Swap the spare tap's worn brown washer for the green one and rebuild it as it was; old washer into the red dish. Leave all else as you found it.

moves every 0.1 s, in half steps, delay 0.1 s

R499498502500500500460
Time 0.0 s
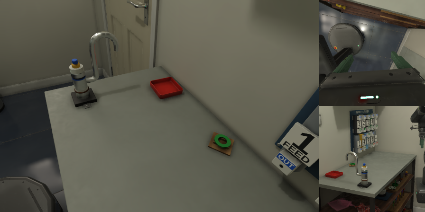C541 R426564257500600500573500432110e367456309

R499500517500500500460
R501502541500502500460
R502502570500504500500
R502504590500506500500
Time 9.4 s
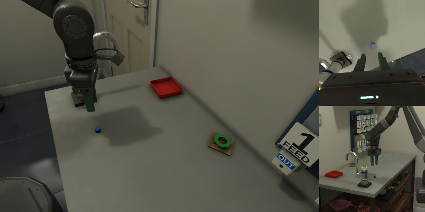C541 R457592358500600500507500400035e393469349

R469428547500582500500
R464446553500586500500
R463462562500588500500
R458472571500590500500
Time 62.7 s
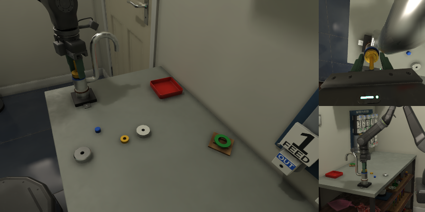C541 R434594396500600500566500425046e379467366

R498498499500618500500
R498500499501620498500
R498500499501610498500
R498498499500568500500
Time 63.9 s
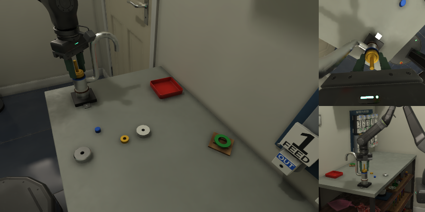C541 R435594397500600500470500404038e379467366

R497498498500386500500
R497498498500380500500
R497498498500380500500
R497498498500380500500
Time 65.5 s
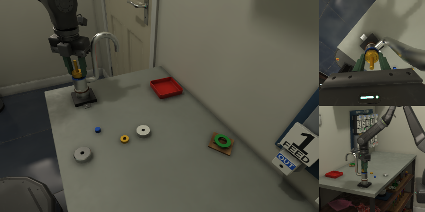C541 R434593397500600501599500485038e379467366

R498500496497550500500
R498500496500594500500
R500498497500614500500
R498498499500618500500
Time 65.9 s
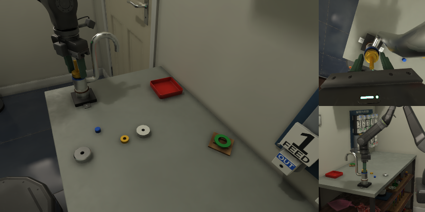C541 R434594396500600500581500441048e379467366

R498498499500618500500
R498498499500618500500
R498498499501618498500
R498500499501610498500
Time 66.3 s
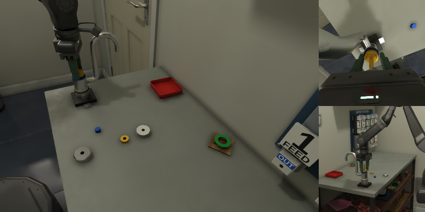C541 R435593396500600500505500400046e379467366

R498498499500570500500
hold
hold
hold
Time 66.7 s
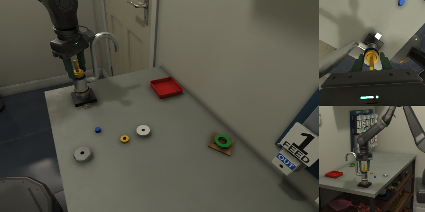C541 R434593396500600500464500407046e379467366

R498500499500500500460
R498500499500492500460
R498498499500450500460
R498498499500406500460
R497498498500386500490
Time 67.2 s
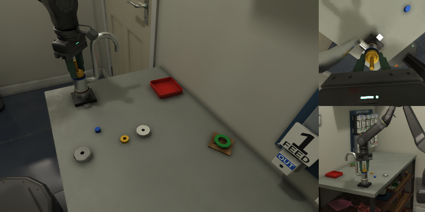C541 R435594397500600500488500401038e379467366

R497498498500382500490
R497498498500380500490
R497498498500380500500
R498498496500380500500
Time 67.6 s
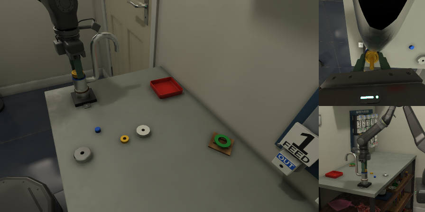C541 R435594397500600500570500428038e379467366

R498498496500390500500
R498498496500430500500
hold
hold
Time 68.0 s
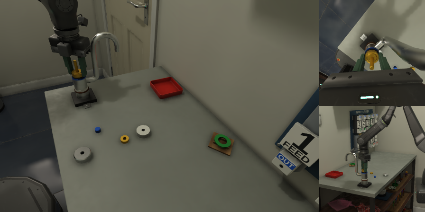C541 R434594397500600500599500484038e379467366

hold
hold
hold
R498498499
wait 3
R498498496500500500510
R498498496500508500508
R498498496500550500500
R498498496500594500500
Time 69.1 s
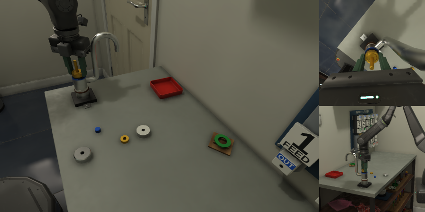C541 R434594397500600501598500483038e379467366

R498498496500614500500
R498498499500618500500
R498500499500620500500
R500500500500620500500
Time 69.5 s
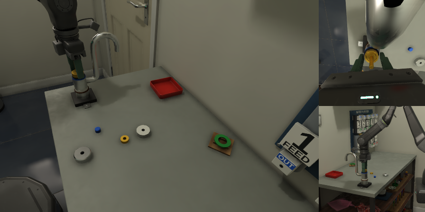C541 R434593396500600500557500418046e379467366

R500498500500618500500
R498498499502610501500
R497498498502568501500
R498498499500524500500
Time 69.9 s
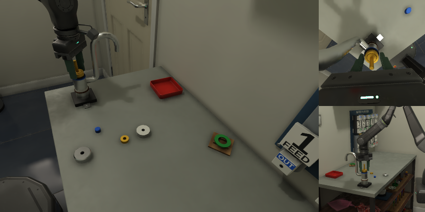C541 R434593396500600500474500404046e379467366

hold
hold
R498500499500498500460
R498500499500490500460
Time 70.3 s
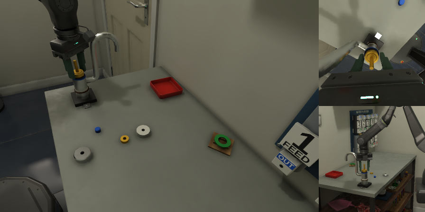C541 R434593396500600500463500407046e379467366

R498498499500450500460
R498498499500406500500
R498498499500386500500
R497498498500384500490
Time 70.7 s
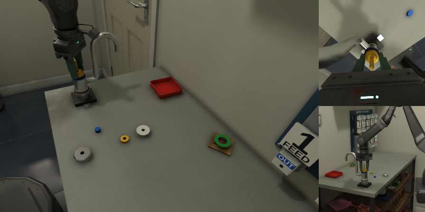C541 R435593397500600500500500400038e379467366

R497498498500382500490
R497498498500382500490
R498498496500382500500
R498498496500390500500
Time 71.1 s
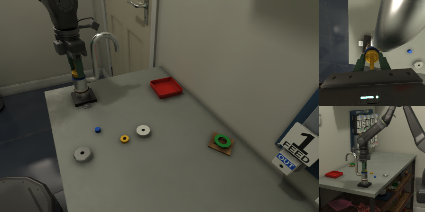C541 R434593397500600500577500437038e379467366

R498498496500430500500
hold
hold
hold
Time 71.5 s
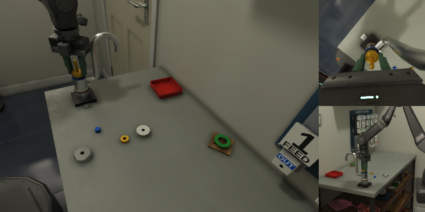C541 R434593397500600500599500485038e379467366

R498498499500500500500
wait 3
R500498497500502500510
R498498496500510500509
R498498496500550500500
R498498496500594500500
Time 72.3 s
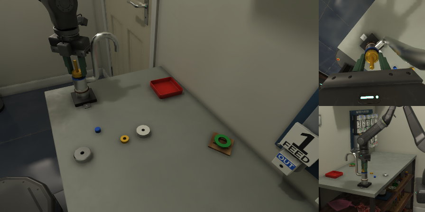C541 R434593397500600501598500482038e379467366

R498498499500614500500
R500500500500618500500
R500500500500618500500
R498498499500618500500
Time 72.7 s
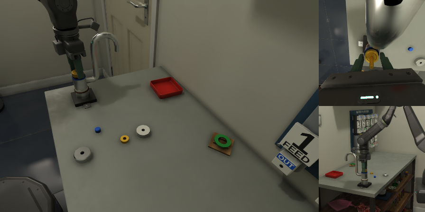C541 R434593396500600500557500418047e379467366

R498498499500618500500
R498498499500610500500
R498500499500570500500
hold
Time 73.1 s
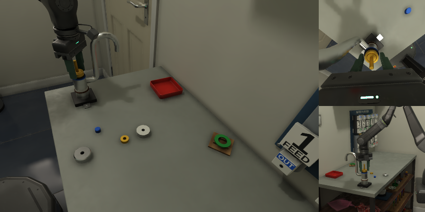C541 R434593396500600500474500403047e379467366

hold
hold
R498498499500500500460
R498498499500492500460
R498498499501450498460
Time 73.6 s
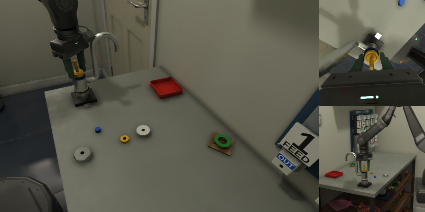C541 R434593396500600500464500407047e379467366

R498498499500406500500
R497498498500386500490
R497498498500382500490
R497498498500380500490
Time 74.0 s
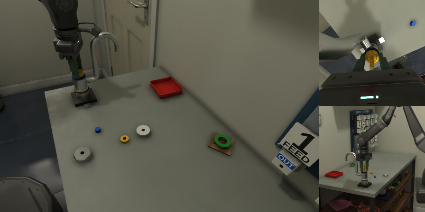C541 R435593397501600500521500402038e379467366

R497498498499380502500
R498498496498382499500
R498498496498390499500
R498498496498430499500
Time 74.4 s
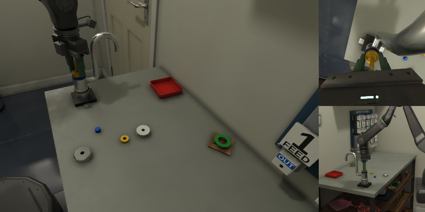C541 R434593397500600501590500456038e379467366

hold
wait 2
R498498499500500500500
hold
hold
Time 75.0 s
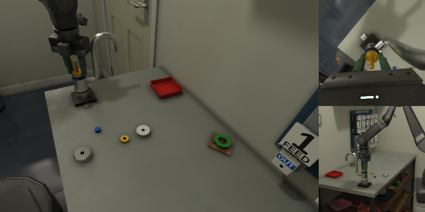C541 R434593397500600501599500485038e379467366

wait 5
R498498499500500500510
R498498496498508499508
R498498496498550499500
R498498496500594500500
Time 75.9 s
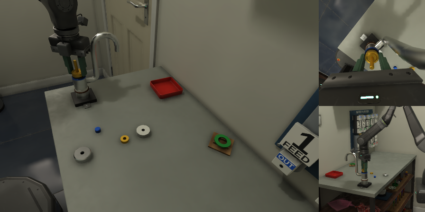C541 R434593397500600500598500478047e379467366

R498498499500614500500
R498500499500618500500
R498500499500618500500
R498498499500618500500
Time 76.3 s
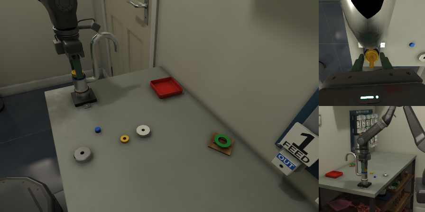C541 R434593396500600500548500412046e379467366

R500498500500618500500
R498498499501610498500
R498500499501570498500
hold
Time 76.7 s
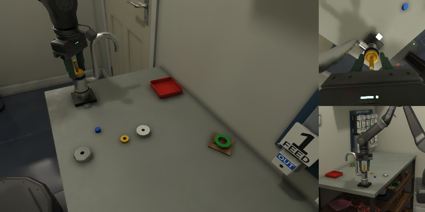C541 R434593396501600500468500405046e379467366

hold
R498498499500500500500
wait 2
R498498499500500500460
R498498499500492500460
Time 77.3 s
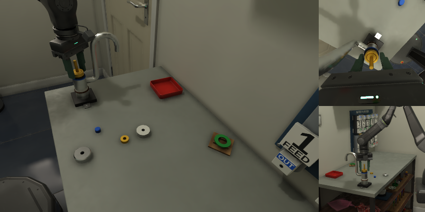C541 R434593396500600500464500407046e379467366

R498498499500450500460
R498498499500406500500
R498500499500386500500
R497500498499382502490
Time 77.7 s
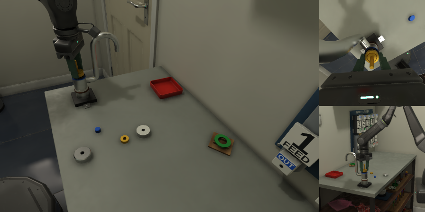C541 R434593397501600500510500401038e378467366

R498500499499382502490
R498500499500382500490
R498500499500382500500
R498500499500390500500
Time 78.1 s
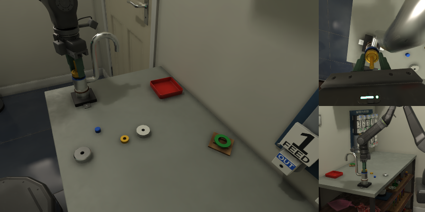C541 R434593397500600500584500446038e379467366

R498500499500430500500
hold
R498500499500496500500
hold
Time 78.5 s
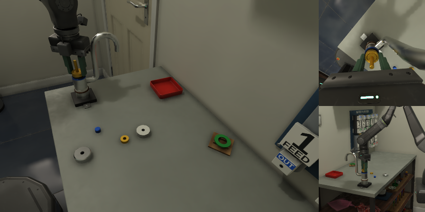C541 R434593397500600500599500485038e379467366

hold
R497500498500500500510
R497500498500510500508
R497500498500550500500
R498500499500594500500
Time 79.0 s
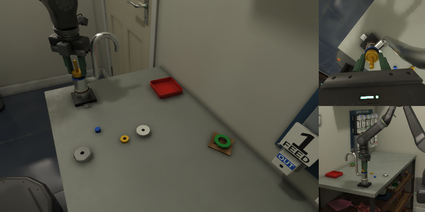C541 R434593397500600500597500478038e379467366

R498500499500616500500
R498498499500620500500
R498498499500618500500
R498498499500618500500
